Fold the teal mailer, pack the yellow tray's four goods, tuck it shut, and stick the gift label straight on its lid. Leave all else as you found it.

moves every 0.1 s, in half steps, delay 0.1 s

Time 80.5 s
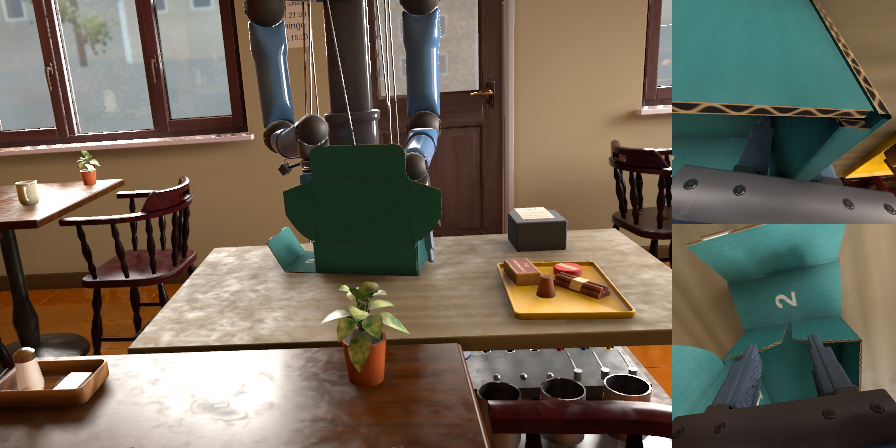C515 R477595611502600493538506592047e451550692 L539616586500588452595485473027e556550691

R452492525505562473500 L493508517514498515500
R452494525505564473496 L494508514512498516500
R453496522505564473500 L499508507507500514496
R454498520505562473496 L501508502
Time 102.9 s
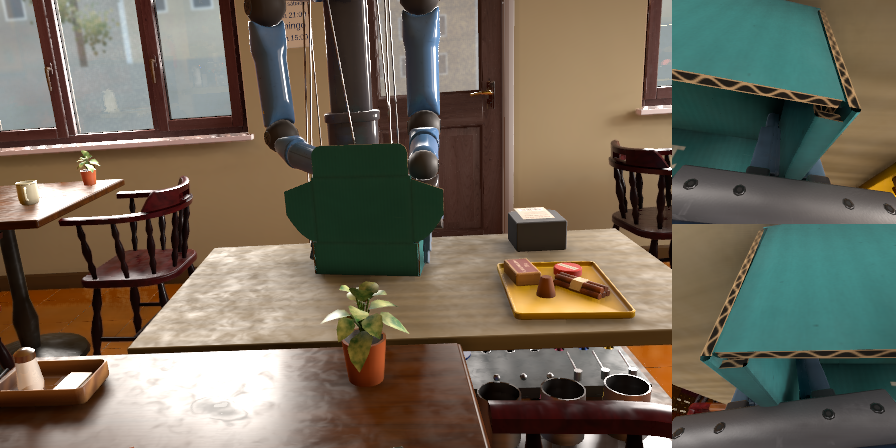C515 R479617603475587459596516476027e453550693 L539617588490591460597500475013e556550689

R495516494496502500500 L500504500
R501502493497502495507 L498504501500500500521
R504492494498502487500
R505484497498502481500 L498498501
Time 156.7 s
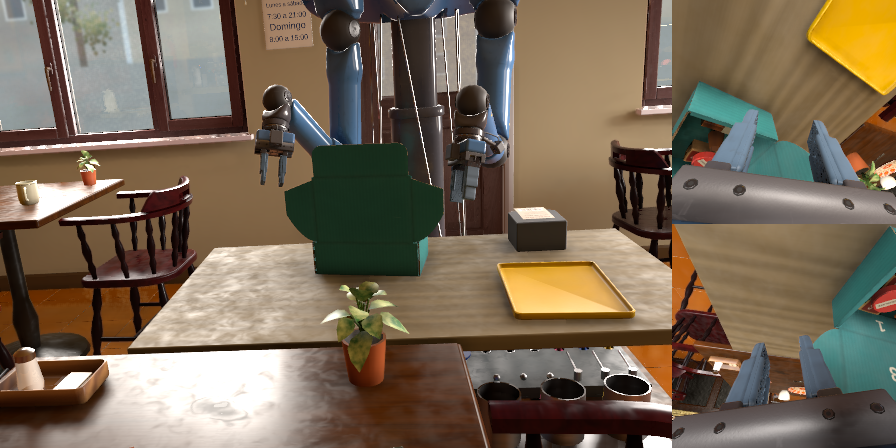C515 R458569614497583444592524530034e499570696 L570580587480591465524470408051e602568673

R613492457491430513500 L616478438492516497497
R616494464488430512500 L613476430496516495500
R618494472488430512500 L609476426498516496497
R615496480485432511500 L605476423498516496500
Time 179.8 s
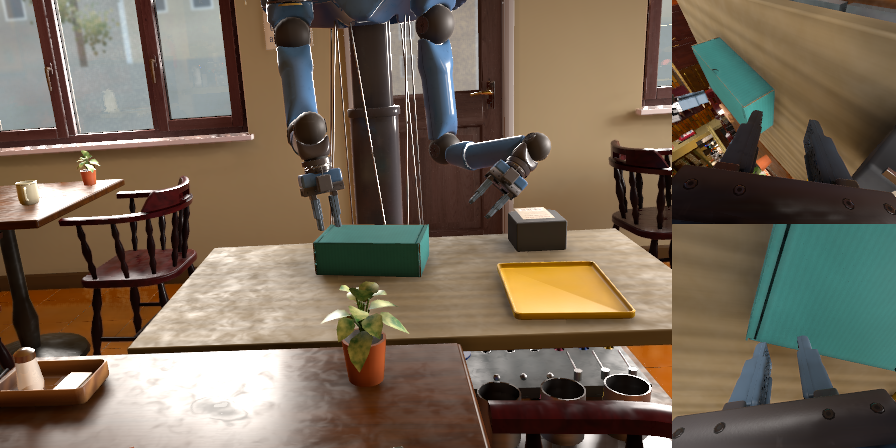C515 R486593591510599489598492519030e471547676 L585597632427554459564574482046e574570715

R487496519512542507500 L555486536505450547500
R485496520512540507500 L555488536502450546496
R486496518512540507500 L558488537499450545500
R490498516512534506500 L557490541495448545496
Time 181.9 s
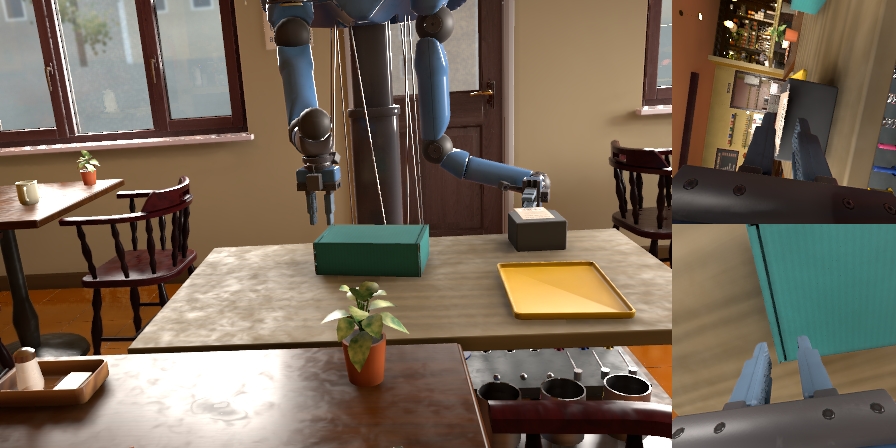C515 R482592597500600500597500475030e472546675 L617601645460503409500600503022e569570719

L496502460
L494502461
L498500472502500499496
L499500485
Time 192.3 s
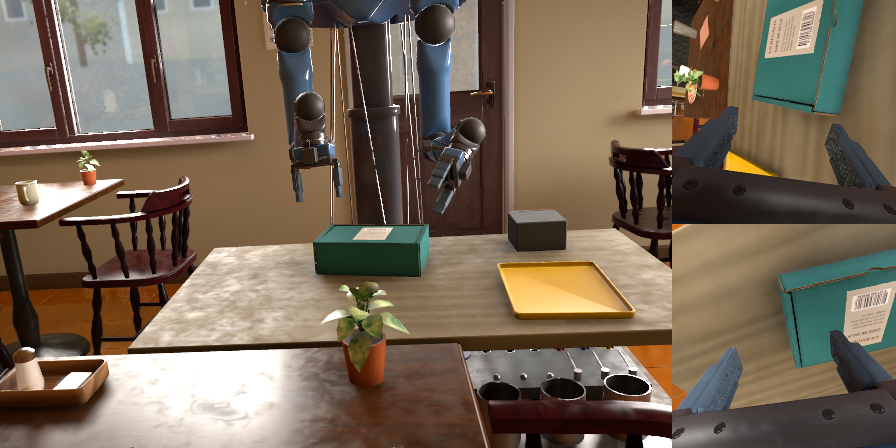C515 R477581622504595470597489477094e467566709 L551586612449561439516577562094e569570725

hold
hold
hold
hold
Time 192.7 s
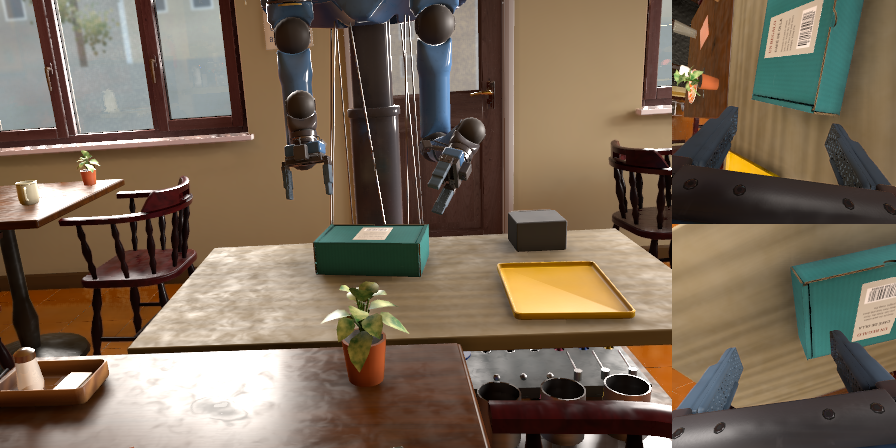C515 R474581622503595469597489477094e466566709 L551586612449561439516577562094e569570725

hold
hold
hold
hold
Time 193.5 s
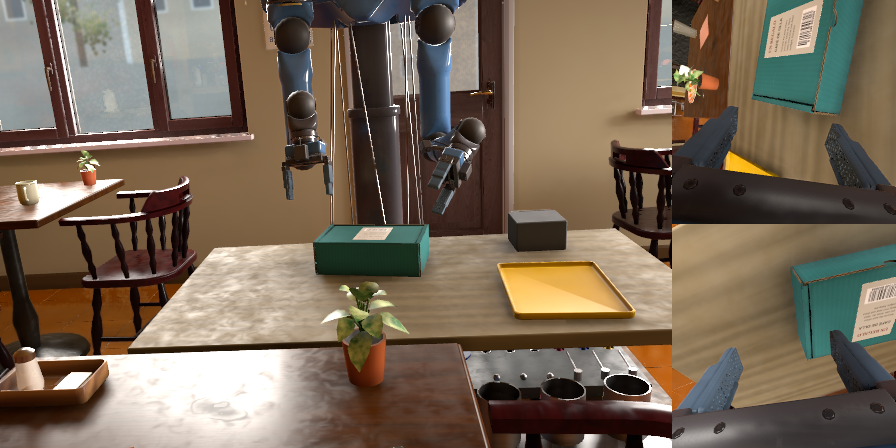C515 R474581622503595469597489477094e466566709 L551586612449561439516577562094e569570725

done
